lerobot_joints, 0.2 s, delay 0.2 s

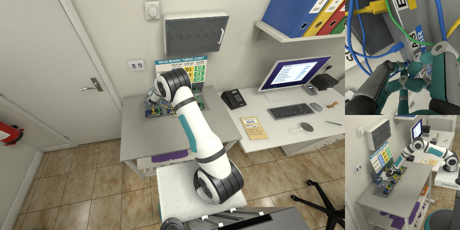R joints -18 55 90 47 -19 -137, 799 175 960, 76 -1 -65, -14 97 -18, 14, tips 0 -3 144, 26 -8 108, 16 21 108, -5 14 146, 20 7 93. Torso joints 795. Base. Camera 15 174 1732, 58 -12 -81, -20 -98 0
{"j1.pos": -17.8, "j2.pos": 54.8, "j3.pos": 90.3, "j4.pos": 47.3, "j5.pos": -19.1, "j6.pos": -137.2, "grip.pos": 9, "thumb_x.pos": 0.0, "thumb_y.pos": -3.5, "thumb_z.pos": 144.1, "index_x.pos": 25.8, "index_y.pos": -8.5, "index_z.pos": 108.4, "middle_x.pos": 16.1, "middle_y.pos": 21.4, "middle_z.pos": 107.8, "ring_x.pos": -5.0, "ring_y.pos": 14.3, "ring_z.pos": 146.3, "little_x.pos": 20.5, "little_y.pos": 6.9, "little_z.pos": 92.6, "t1.pos": 794.7, "forward.pos": 0.0, "left.pos": 0.0, "turn_left.pos": 0.0}

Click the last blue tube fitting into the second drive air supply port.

{"j1.pos": -20.4, "j2.pos": 56.9, "j3.pos": 87.5, "j4.pos": 65.7, "j5.pos": -23.6, "j6.pos": -149.3, "grip.pos": 7, "thumb_x.pos": 0.0, "thumb_y.pos": 10.2, "thumb_z.pos": 133.6, "index_x.pos": 26.0, "index_y.pos": -8.2, "index_z.pos": 108.5, "middle_x.pos": 16.1, "middle_y.pos": 21.5, "middle_z.pos": 107.7, "ring_x.pos": 1.0, "ring_y.pos": -2.2, "ring_z.pos": 136.6, "little_x.pos": 19.9, "little_y.pos": 6.5, "little_z.pos": 93.7, "t1.pos": 794.5, "forward.pos": 0.0, "left.pos": 0.1, "turn_left.pos": 0.0}
